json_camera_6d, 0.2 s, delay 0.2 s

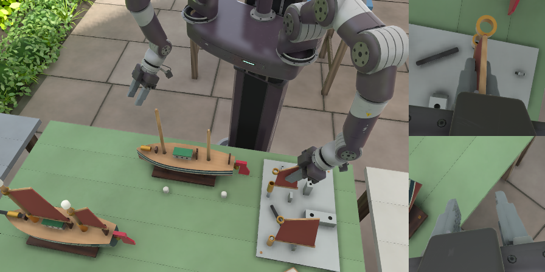R -262 -143 1197, -49 78 39, -61 -62 49, 47. L 276 130 1010, -49 47 74, 18 -78 61, 7. Base. Camera 1028, 0 -61 -79
{"right": {"position": [-0.262, -0.143, 1.197], "rotation": [-0.626, -0.001, -0.780, -0.610, -0.622, 0.490], "gripper": 0.047}, "left": {"position": [0.276, 0.130, 1.010], "rotation": [-0.855, -0.425, -0.297, 0.176, -0.777, 0.605], "gripper": 0.007}, "base": [0.000, 0.000, 0.000]}

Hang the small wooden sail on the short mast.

{"right": {"position": [-0.262, -0.143, 1.197], "rotation": [-0.627, -0.001, -0.779, -0.611, -0.621, 0.492], "gripper": 0.047}, "left": {"position": [0.230, 0.068, 0.964], "rotation": [-0.852, -0.431, -0.298, 0.181, -0.776, 0.604], "gripper": 0.000}, "base": [0.000, 0.000, 0.000]}
